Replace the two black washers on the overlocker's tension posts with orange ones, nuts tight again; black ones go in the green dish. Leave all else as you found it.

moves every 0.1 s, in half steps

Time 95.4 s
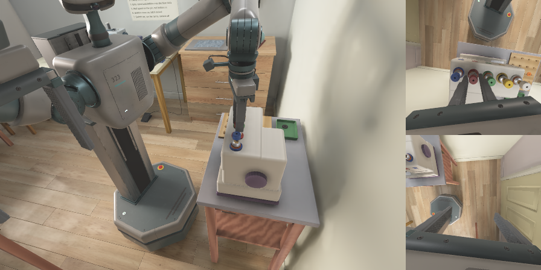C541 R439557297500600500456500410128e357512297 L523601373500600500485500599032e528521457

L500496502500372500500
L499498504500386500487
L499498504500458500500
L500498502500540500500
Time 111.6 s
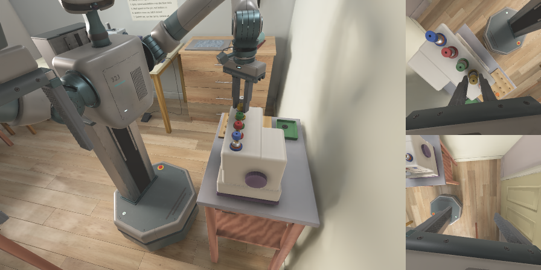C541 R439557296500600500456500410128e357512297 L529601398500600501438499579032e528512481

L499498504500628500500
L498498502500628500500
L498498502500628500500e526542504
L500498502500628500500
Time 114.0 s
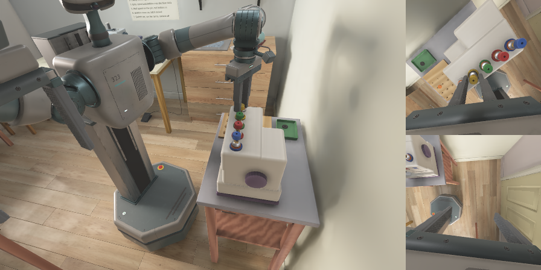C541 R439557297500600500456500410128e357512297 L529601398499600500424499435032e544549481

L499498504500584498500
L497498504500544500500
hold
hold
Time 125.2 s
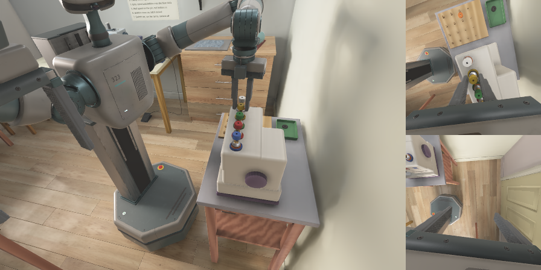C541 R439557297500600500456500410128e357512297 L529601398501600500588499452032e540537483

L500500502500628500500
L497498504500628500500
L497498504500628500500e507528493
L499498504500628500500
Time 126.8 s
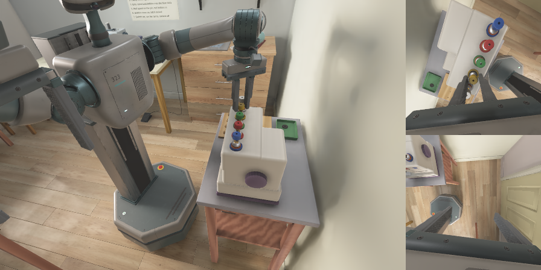C541 R439557297500600500456500410128e357512297 L529601398499600500405499469032e544551480

L499498504500414498500
L499498504500382500500
L499498504500374500500e495476507
L500498502500372500495
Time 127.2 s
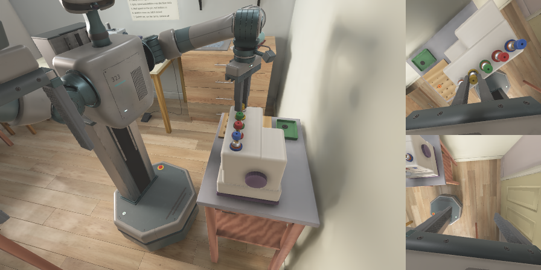C541 R439557297500600500456500410128e357512297 L529601398499600500439500421024e544548481

L500498502500372500500
L500498502500372500500e493474503
L500498502500372500500
L500498502500372500500
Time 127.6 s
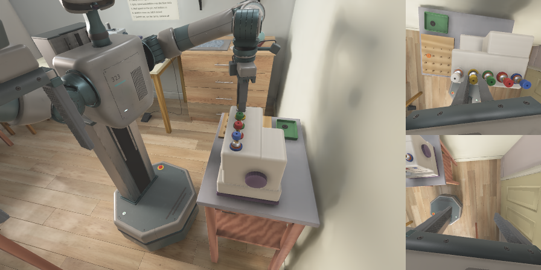C541 R439557297500600500456500410128e357512297 L529601398500600500512500401024e543543482

L500498502500372500500e491470503
L500498502500372500500
L500498502500372500500
L500498502500372500500
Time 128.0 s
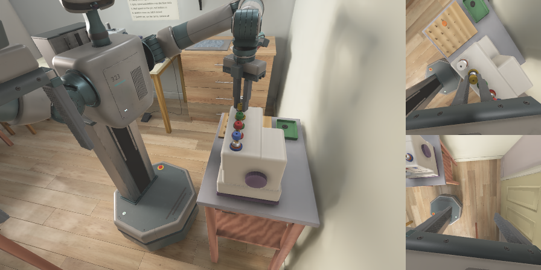C541 R439557297500600500456500410128e357512297 L529601399500600500578500438024e541538483

L500498502500372500500e488468498
L500498502500370500500
L500498502500370500500
L500498502500372500500e484464498
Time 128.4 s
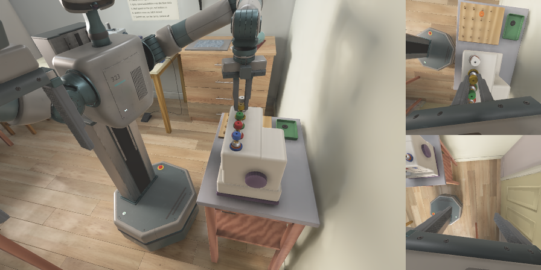C541 R439557297500600500456500410128e357512297 L529601399500600500599500511024e539532483

L500498502500372500500
L500498502500372500500
L500498502500372500500
L500498502500372500500e481462493
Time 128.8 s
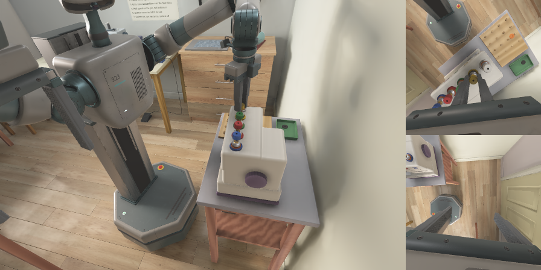C541 R439557297500600500456500410128e357512297 L529601399500600500563500578024e536526483

L500498502500372500500
L500498502500372500500
L500498502500372500500
L500498502500372500500
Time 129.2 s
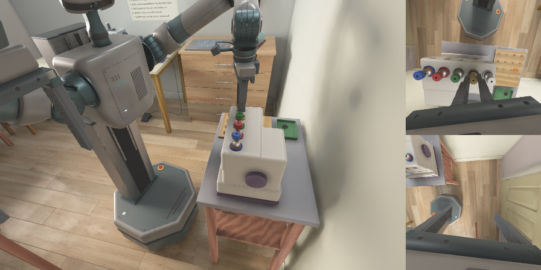C541 R439557297500600500456500410128e357512297 L529601398500600501491499600024e532519482

L500498502500372500500e473456490
L500498502500372500500
L500498502500386500510
L500498502500458500508
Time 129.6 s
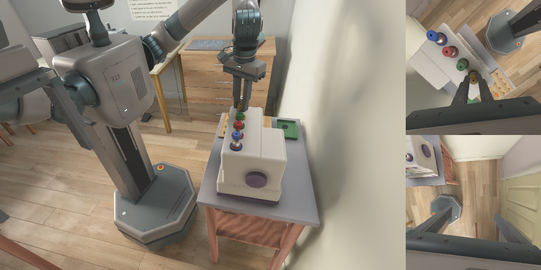C541 R439557297500600500456500410128e357512297 L529601398500600501425499566034e528511481

L499498504500540500500
L501498504500598500500
L499498504500622500500
L499498504498628500500
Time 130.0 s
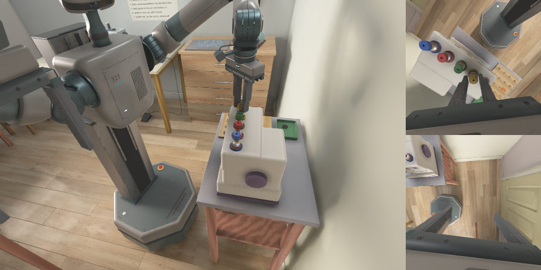C541 R439557297500600500456500410128e357512297 L529601398500600501455499590032e530516481

L497498504498628500500e523542506
L500498502500628500500
L500498502500628500500
L500500502500628500500
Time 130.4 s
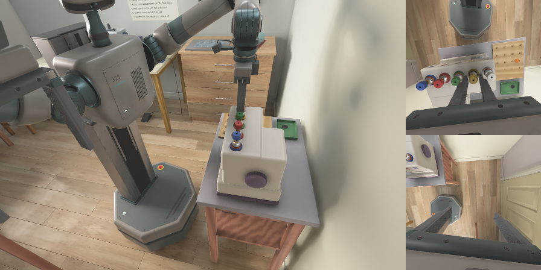C541 R439557297500600500456500410128e357512297 L529601398500600501531499595032e534523483

L499500504500628500500e520538501
L499500504500628500500
L498498502500628500500
L498498502500628500500
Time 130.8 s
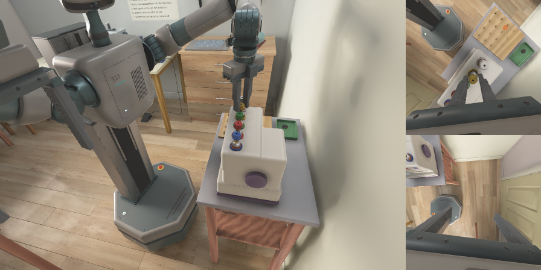C541 R439557297500600500456500410128e357512297 L529601399500600500589499546032e538530483

L500498502500628500500e512534498
L499500504500628500500
L499498504500628500500
L497498504500628502500e513534496
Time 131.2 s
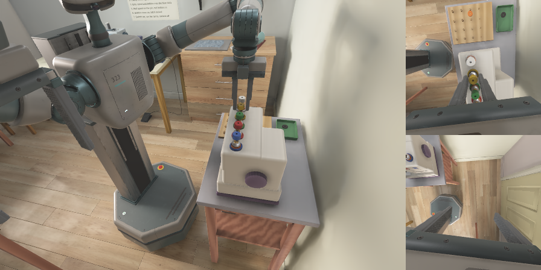C541 R439557297500600500456500410128e357512297 L529601398501600500595499470032e540536483

L497498504500628502500
L500500502500628500500
L500500502500628500500e509528493
L500500502500628500500
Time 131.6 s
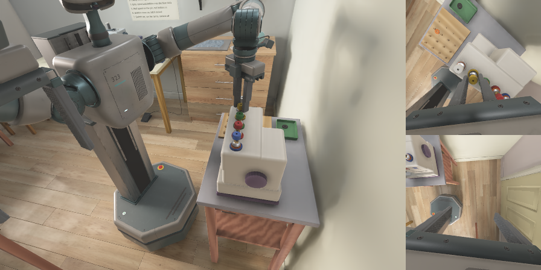C541 R439557297500600500456500410128e357512297 L529601398500600500547500412032e542541482

L497498504500628500500
L497498504500628500500
L499498504500628500500e505526491
L500500502500628500500
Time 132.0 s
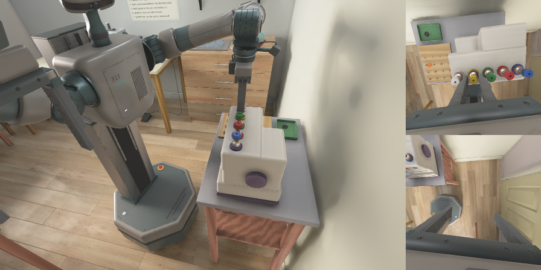C541 R439557297500600500456500410128e357512297 L529601399500600500471500404032e543546482

L500498502500628500500
L498500502500628500500
L499498504500620500500e505522495
L499500504500584500500
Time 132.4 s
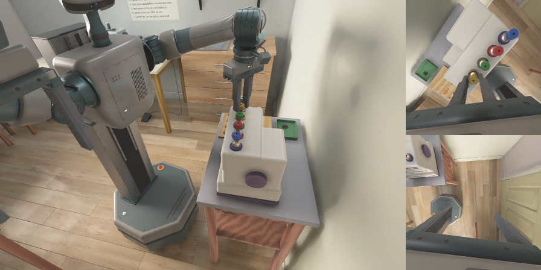C541 R439557297500600500456500410128e357512297 L529601398499600500413499451032e544550480

L499498504500544500500
hold
hold
hold
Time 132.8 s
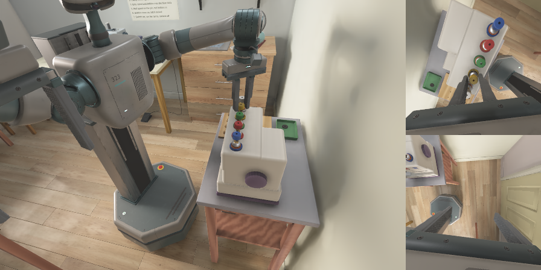C541 R439557297500600500456500410128e357512297 L529601399499600500405499469032e544551480

L498498502500456500487
L498498502500412500500
L500496502500380500500e495476505
L500496502500372500500
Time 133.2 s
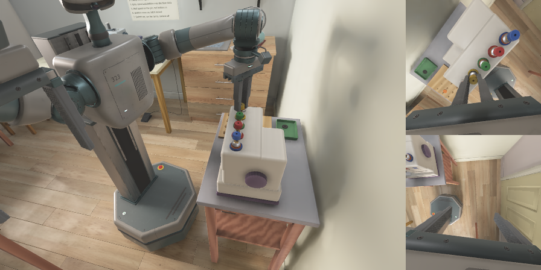C541 R439557297500600500456500410128e357512297 L529601398499600500425500434023e544549481

L500496502500370498500
L500496502500370498500
L500496502500370500500e493472507
L500496502500370498500
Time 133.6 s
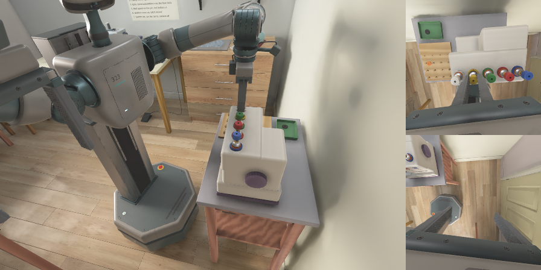C541 R439557297500600500456500410128e357512297 L529601398499600500494500400023e543545482

L500496502500370498500
L500496502500370500500
L500496502500370500500e490468500
L500494502500368500500
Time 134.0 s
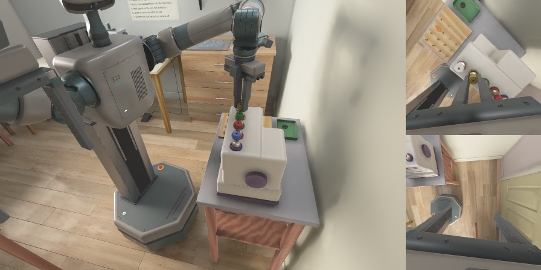C541 R439557297500600500456500410128e357512297 L529601399500600500559500420023e541539483

L500494502500368500500
L500494502500370500500
L500494502500370500500e486464498
L500494502500370500500
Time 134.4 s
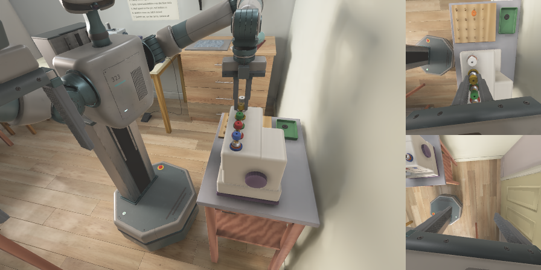C541 R439557297500600500456500410128e357512297 L529601399500600500600500496023e539534483

L500494502500370500500
L500494502500370500500
L500494502500370500500e483460495
L500494502500370500500
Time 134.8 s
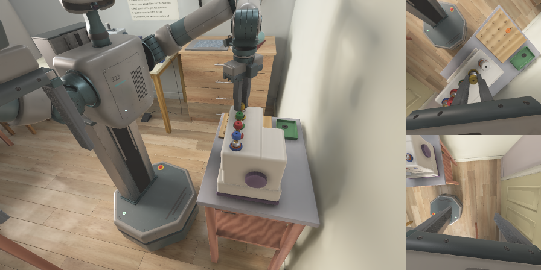C541 R439557297500600500456500410128e357512297 L529601399500600500573500568023e537527483

L500492502500370500500
L500492502500370500500
L500492502500370500500e475458492
L502492502500370498500
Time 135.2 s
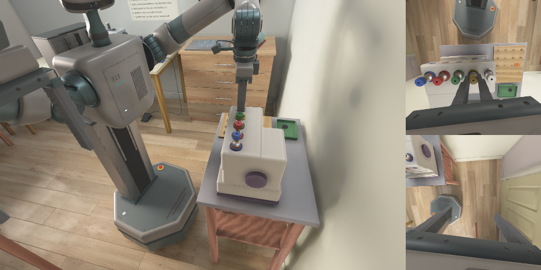C541 R439557297500600500456500410128e357512297 L529601398500600500503500600023e533521483

L502492502500370498500
L502492502500376498500
L502492502500412500500
hold
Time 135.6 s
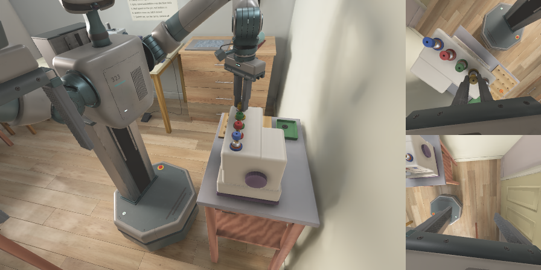C541 R439557297500600500456500410128e357512297 L529600398500600500437500577023e529513481

L499498504500486500500
L497498504
hold
hold
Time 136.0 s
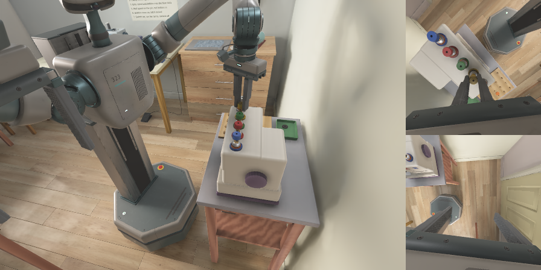C541 R439557297500600500456500410128e357512297 L529600398500600500432500573023e528513481

hold
hold
L500494502
L500488502
L499478504
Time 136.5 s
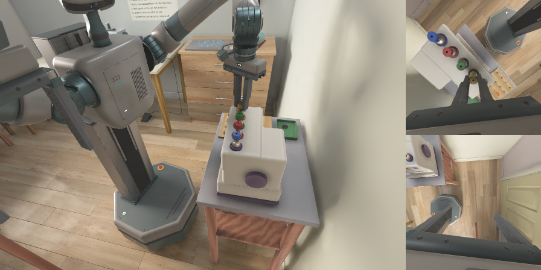C541 R439557297500600500456500410128e357512297 L529599398500600501432500573023e528513481

L499472504
L511468506
L527468510
L548476515
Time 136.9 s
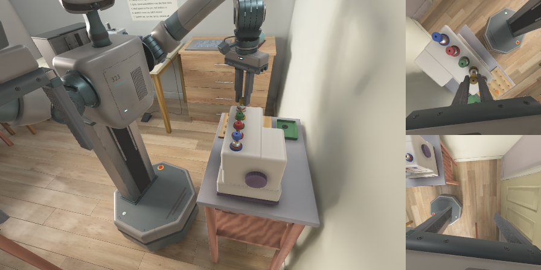C541 R439557297500600500456500410128e357512297 L531594399500600501432500573023e527511483

L562488520
L560508519
L548524515
L529544510
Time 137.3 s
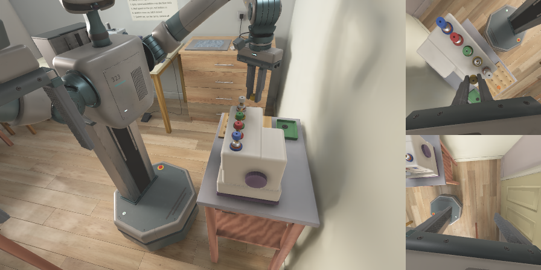C541 R439557297500600500456500410128e357512297 L541595402500600501432499573023e530515485

L513556506
L501562504e514522490
L499560504
L498546502
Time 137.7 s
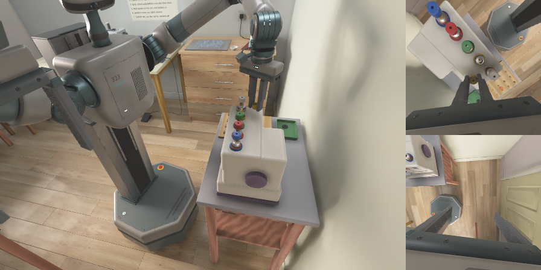C541 R439557297500600500456500410128e357512297 L542605402500600501432499573023e532518484

L500532502
L500520502
L497512504
L497506504
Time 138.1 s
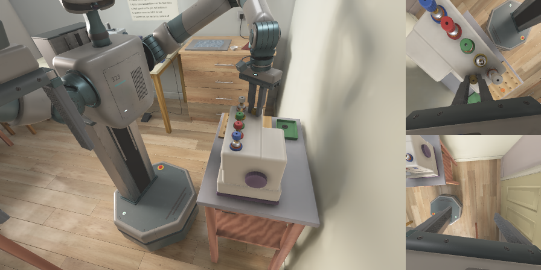C541 R439557297500600500456500410128e357512297 L542610402500600501432500573023e533520484

hold
L500500502
hold
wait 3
L499498504500500500511
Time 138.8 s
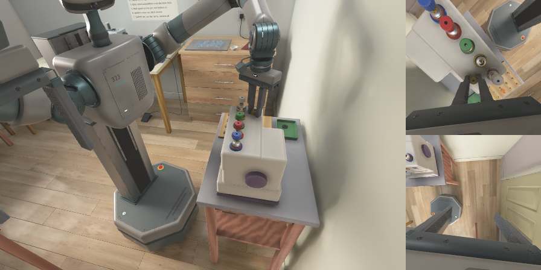C541 R439557297500600500456500410128e357512297 L542610402500600501432500573023e533521484

hold
hold
hold
L498492502
L498482502
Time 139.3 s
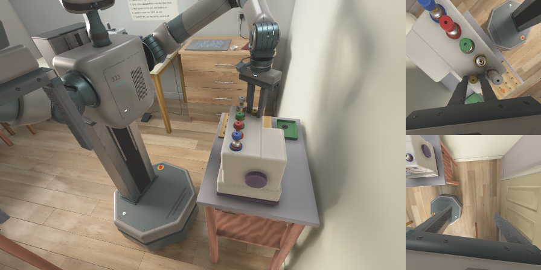C541 R439557297500600500456500410128e357512297 L542610402500600501432499573034e533521484

L498466502
L500450502
L499438504
L499432504
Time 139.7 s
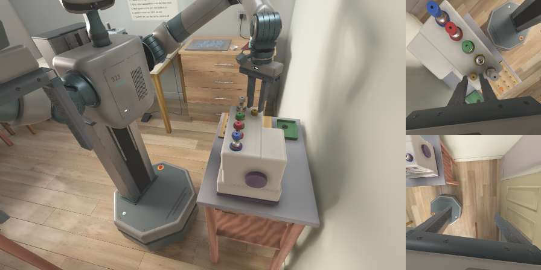C541 R439557297500600500456500410128e357512297 L542603402500600501432500573034e532518485

L492438501
L478448497
L460466494
L441480489
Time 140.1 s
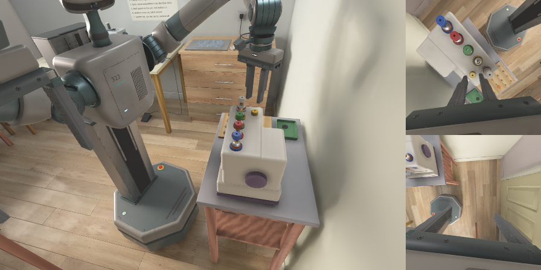C541 R439557297500600500456500410128e357512297 L539594401500600500432500573034e529513485

L435498488
L443514487
L461532492
L478550499
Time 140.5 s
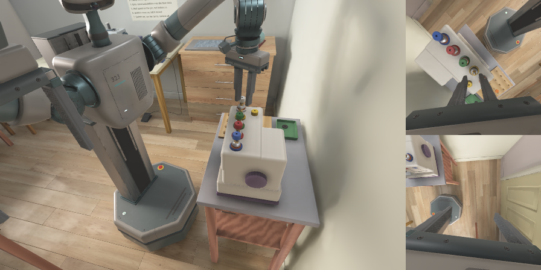C541 R439557297500600500456500410128e357512297 L530595399500600501432500573034e527511482

L491558503
L497556504
L500542502
L498530502
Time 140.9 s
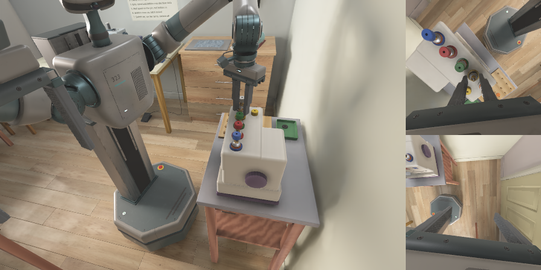C541 R439557297500600500456500410128e357512297 L529605398500600501432499573034e530515480

L498518502
hold
hold
hold
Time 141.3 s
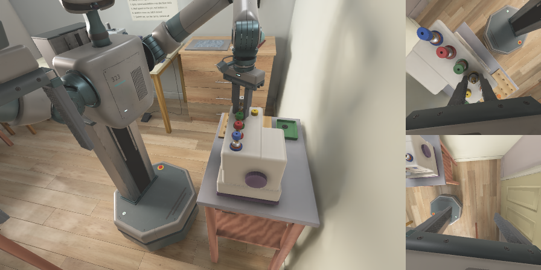C541 R439557297500600500456500410128e357512297 L529607398500600501432499573034e530516480

L499498504500500500486
hold
hold
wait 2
L500498502498500500496
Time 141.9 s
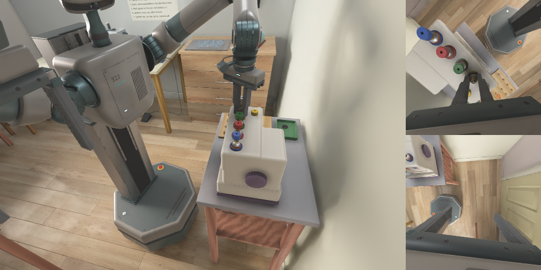C541 R439557297500600500456500410128e357512297 L529607398500600501432499573024e530516480

Le496496497
hold
L498498502500500500500
hold
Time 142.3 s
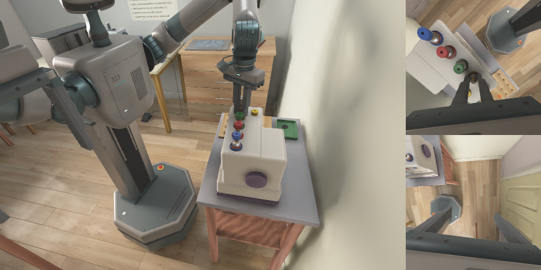C541 R439557297500600500456500410128e357512297 L529607398500600500432500573024e530515480

hold
L499498504
hold
L499490504
L499480504
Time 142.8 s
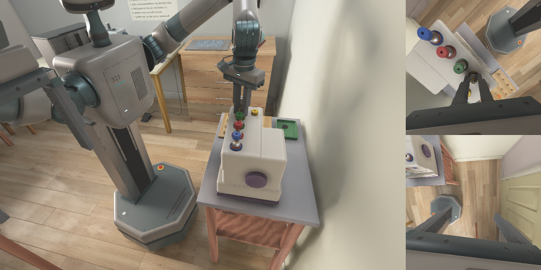C541 R439557297500600500456500410128e357512297 L529607399500600500432500573024e530515480

L500466502
L498454502
L498446502
L500446502
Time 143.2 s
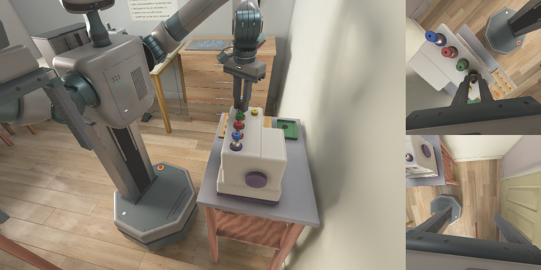C541 R439557297500600500456500410128e357512297 L529601398500600500432500573024e528512481

L509452495
L522460485
L537474471
L547490461
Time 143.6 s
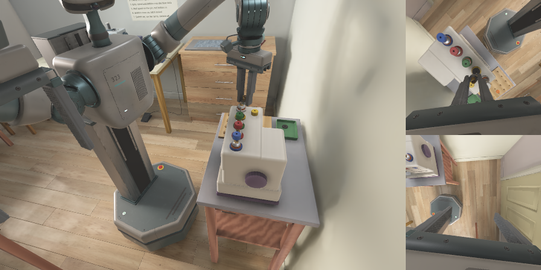C541 R439557297500600500456500410128e357512297 L532593396500600500432499573024e527511479

L546508463
L539524470
L523542483
L509556495
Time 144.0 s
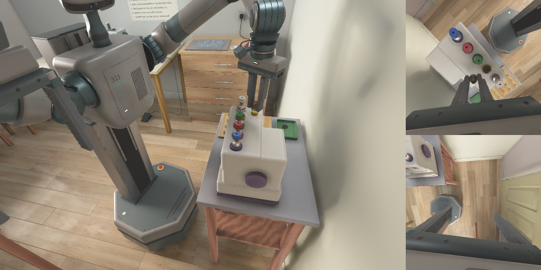C541 R439558296500600500456500410128e357512297 L539597390499600501432499573024e529515473

L502560500
L500558502
L498544502
L497532504
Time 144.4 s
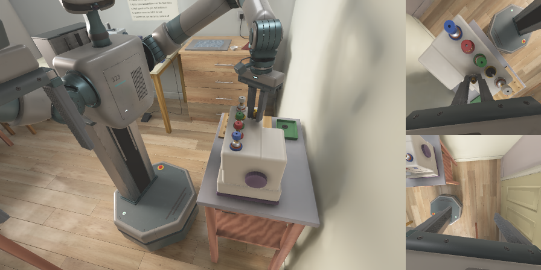C541 R439557297500600500456500410128e357512297 L540607389500600501432499573024e531520472

L497520504
L499514504
hold
hold
